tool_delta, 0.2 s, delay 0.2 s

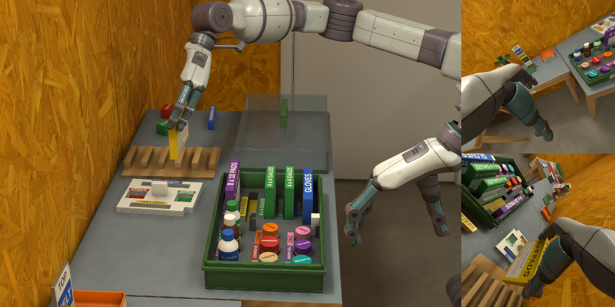R -140 713 1697, -43 90 3, -5 1 -100, 119, tips 22 -20 149, 30 126 155, 6 135 153. L 257 641 1019, 0 100 0, 100 0 5, 119, tips 21 14 152, 30 -130 154, 6 -130 154. Base. Camera 913, -1 44 90, 100 2 0

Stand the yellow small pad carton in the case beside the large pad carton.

R551564444499500498500t499502501i500505498m501496501 L500500500 B500500500
